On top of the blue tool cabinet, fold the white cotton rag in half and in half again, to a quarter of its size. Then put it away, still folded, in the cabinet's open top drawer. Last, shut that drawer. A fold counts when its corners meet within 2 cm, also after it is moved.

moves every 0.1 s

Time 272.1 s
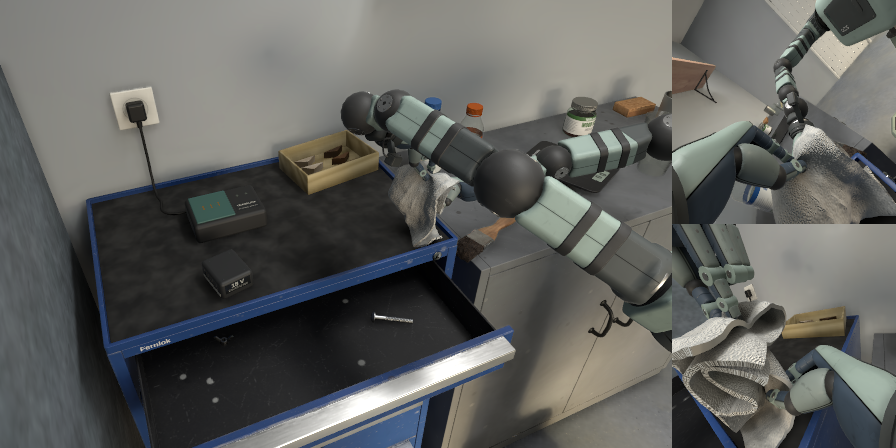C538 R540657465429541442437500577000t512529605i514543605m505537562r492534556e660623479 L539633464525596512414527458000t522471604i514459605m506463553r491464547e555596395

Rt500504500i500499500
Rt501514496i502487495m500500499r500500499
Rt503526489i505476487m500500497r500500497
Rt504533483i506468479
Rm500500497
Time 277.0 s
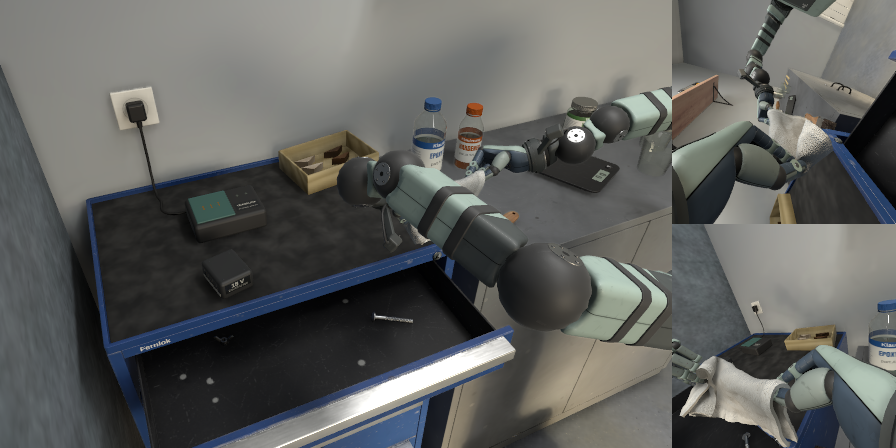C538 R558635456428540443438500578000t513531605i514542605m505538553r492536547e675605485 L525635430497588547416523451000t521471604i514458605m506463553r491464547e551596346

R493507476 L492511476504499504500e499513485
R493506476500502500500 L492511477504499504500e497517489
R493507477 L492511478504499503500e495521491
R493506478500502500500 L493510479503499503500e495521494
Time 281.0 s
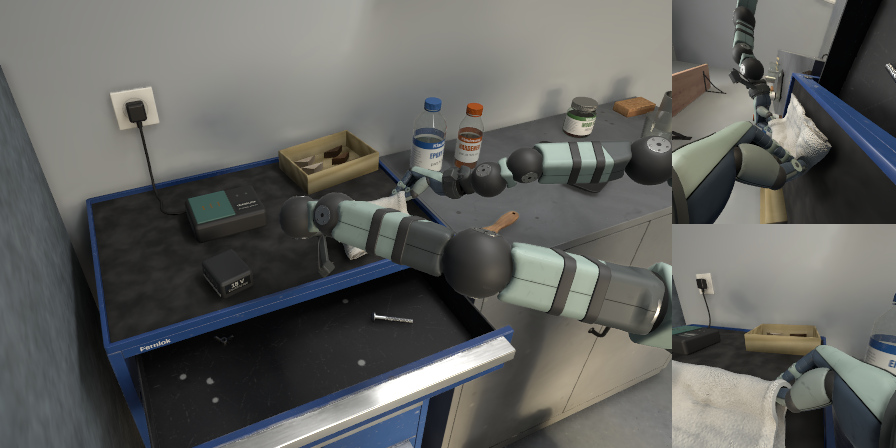C538 R526660480423561482465483592000t512532605i514543605m505538553r492536547e643626459 L499659449490584553415521451000t521471604i514458605m506463553r491464547e543613376

R504505510e498520494
R504504505500501499500e498509496
Li507531480
R504499500
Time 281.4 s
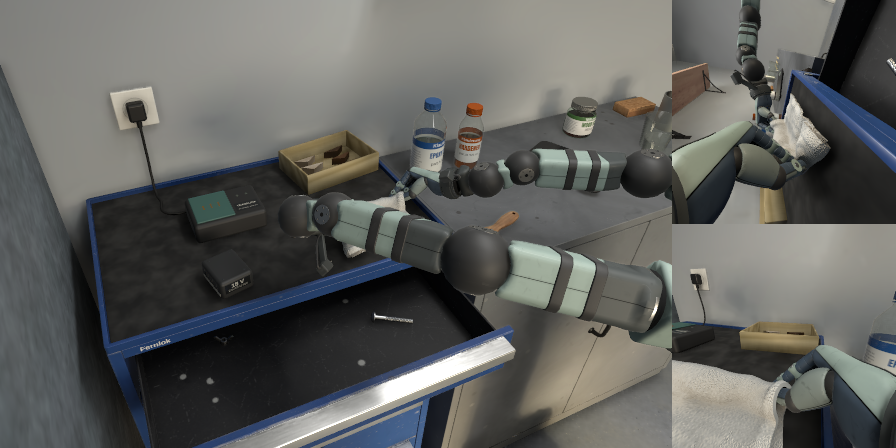C538 R526662483423562483466483593000t512532605i514543605m505538553r492536547e643632459 L499660450490584553415521451000t521471604i514458605m506463553r491464547e543614378

hold
R504498501
hold
Lt496471486
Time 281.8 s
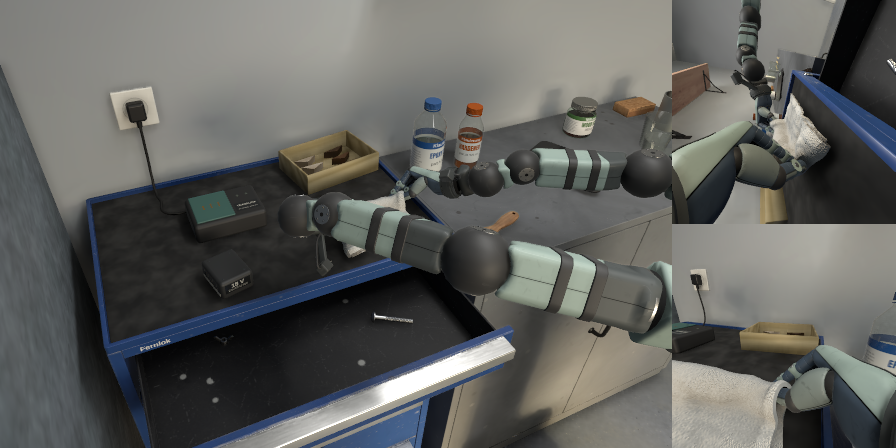C538 R526662483423562483466483593000t512532605i514543605m505538553r492536547e643631459 L499659450490584553415521451000t521471604i514458605m506463553r491464547e543614378

L501501498498497503500t495476489i505525485r500500501
L501506498495493507500t493495497i501504497m500501504r501501504
L500507497494491509500t492515501i499480501m500501507r501502506
L499507496493490509500t492521500i499477500m500499507r500501505
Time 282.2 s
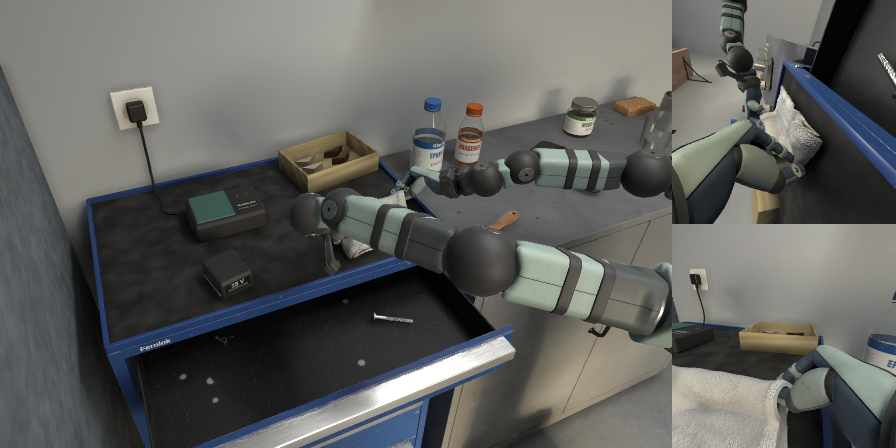C538 R527662483423562484467483593000t512532605i514543605m505538553r492536547e643631459 L497662450477586546419509442009t515477605i513448606m506464558r492466552e543610374

L499505496493491508500t494522500i499474499m500500505r500501505
L498503497494492507500t498511499i499486499
L497502497495492506500t500503500i500495500
L496500497496492505500
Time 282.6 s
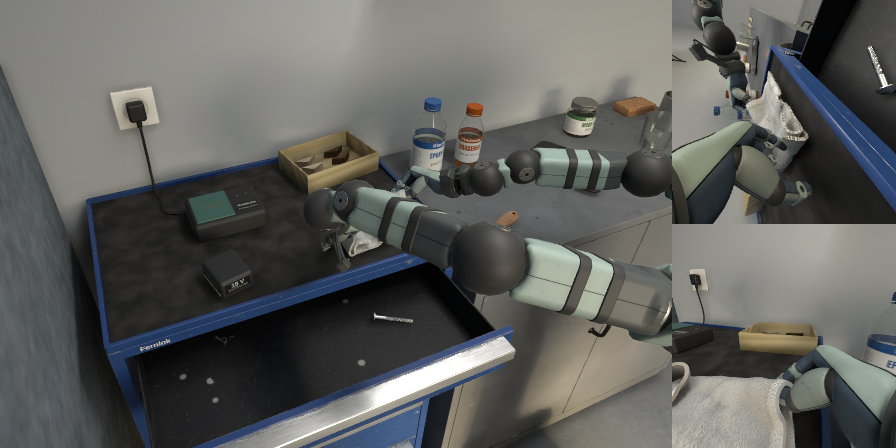C538 R527662483423562484467483593000t512532605i514543605m505538553r492536547e643631459 L495664448464587534427496432033t512492604i512429605m506464562r492466555e544606370

L496499496496492505500
L495500495496493505500t500499500
Ri507468479 L494500495497494503500
L493500495498496502500i500502500
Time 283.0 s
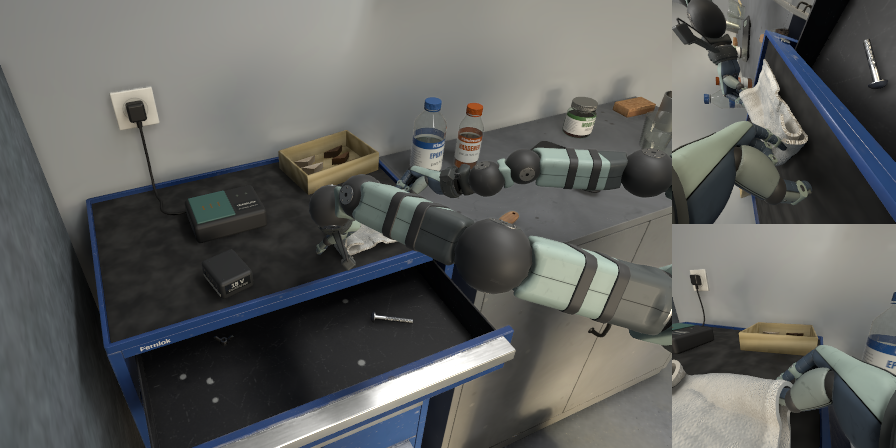C538 R527662483423562484467483593000t512532605i514543605m505538553r492536547e643631459 L492664446456586526434489426033t513491604i512429605m506464562r492466555e544604369

L491500493
L490500492499499501500
L489500492i501503500
L490500493i501503500
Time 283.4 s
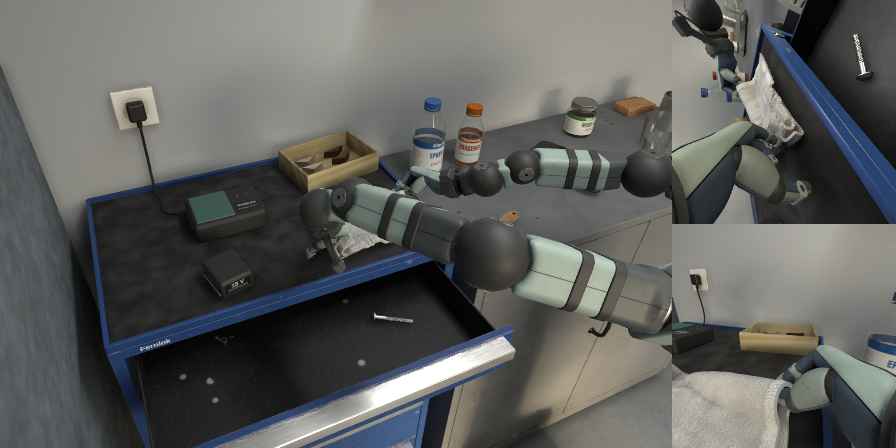C538 R527662483423562484467483593000t512532605i514543605m505538553r492536547e643631459 L487664443455586525435488425032t513491604i512430605m506464562r492466555e544605371

L491499493
L491498493i500499500
L491496492
L492492492
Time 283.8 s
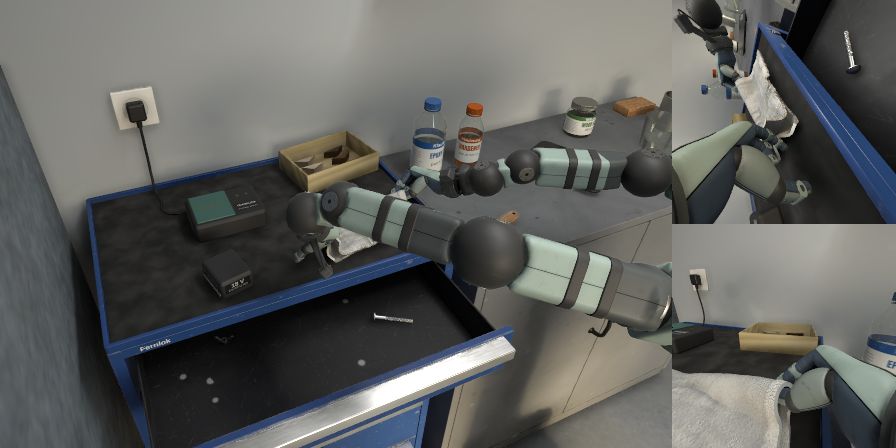C538 R527662483423562484467483593000t512532605i514543605m505538553r492536547e643631459 L482664440455586525435488425032t513491604i513431605m506464562r492466555e544606373

L494487492500499500500
L497482492500498499500
L500477491500494498500
L504473491500490496500
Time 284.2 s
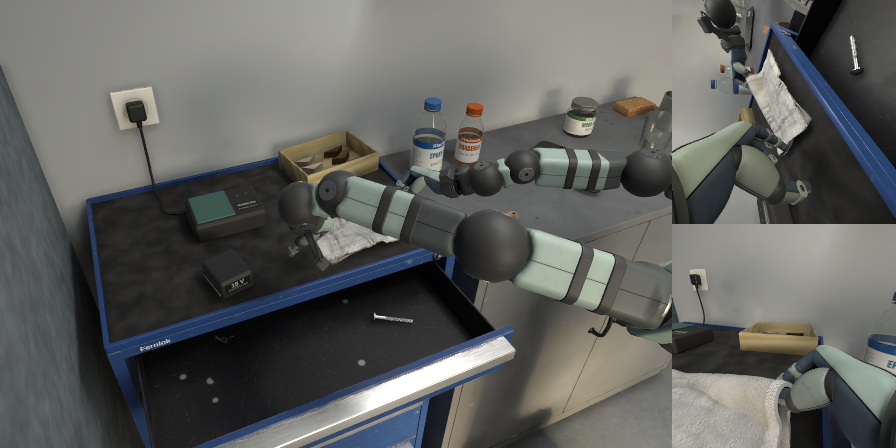C538 R527662483423562484467483593000t512532605i514543605m505538553r492536547e643631459 L480656436456587522439489421032t513491604i513430605m506464562r492466555e545603373

L507471491499487494500
L510469492499485492500
R503499499 L509476494499488494500
hold
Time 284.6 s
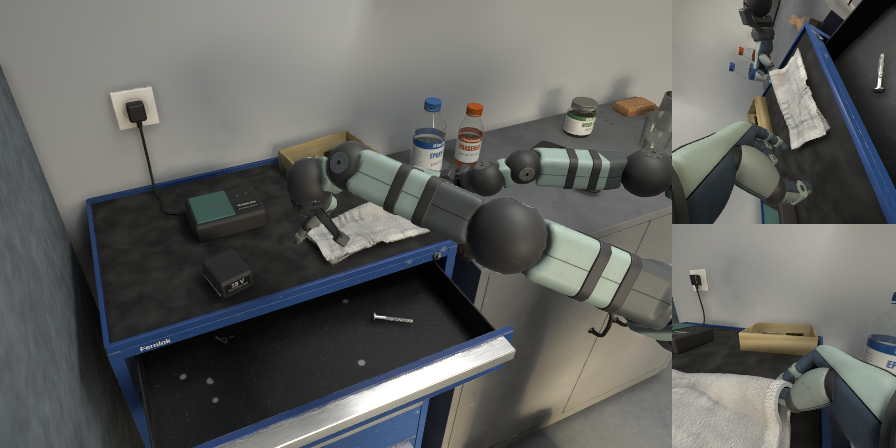C538 R527662483423562484467483593000t512532605i514543605m505538553r492536547e643631459 L483645433461591514454494412032t513491604i513430605m506464562r492466555e547597370

L502498499
L501500499500500500500
hold
hold
R503498499
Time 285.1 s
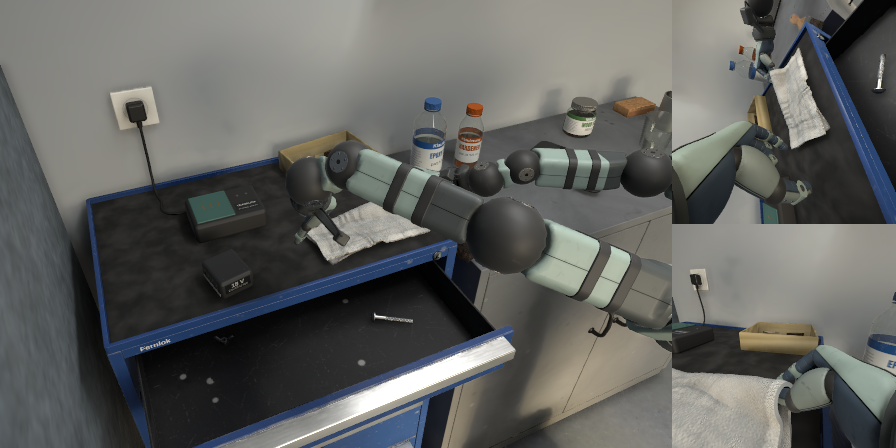C538 R527662483423562484467483593000t512532605i514543605m505538553r492536547e643631459 L482645433461591514454494412032t513491604i513430605m506464562r492466555e547597370

R501498498t504526487i506472484m500500501e499511495
R501499500t502510495i502490495m500499504r500499504e500518495
R504502503t501493499i499512500m500500505r500498507e500515497
R504500503t500488500i498517500m500499507r500500506
